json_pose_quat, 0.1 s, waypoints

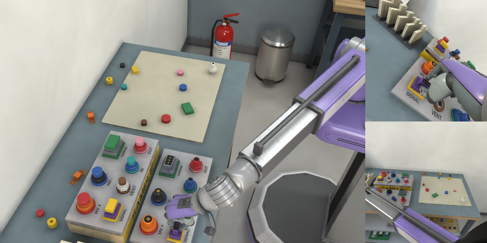R 443 693 62, 2 0 -100, 98 17 2, 0, tips 16 37 120, 16 63 122, 7 32 70, -8 29 64, -17 30 56. Base. Camera 230 1204 1086, 25 -64 -72, -93 -38 1
{"arm": {"position": [0.443, 0.693, 0.062], "rotation": [0.007, 0.642, 0.766, 0.005], "gripper": 0.000, "thumb": [0.016, 0.037, 0.120], "index": [0.016, 0.063, 0.122], "middle": [0.007, 0.032, 0.070], "ring": [-0.008, 0.029, 0.064], "little": [-0.017, 0.030, 0.056]}, "base": [0.000, 0.000, 0.000]}

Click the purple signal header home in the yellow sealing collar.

{"arm": {"position": [0.444, 0.693, 0.065], "rotation": [0.009, 0.645, 0.764, 0.001], "index": [0.017, 0.065, 0.123], "ring": [-0.007, 0.029, 0.063], "little": [-0.016, 0.031, 0.057]}}
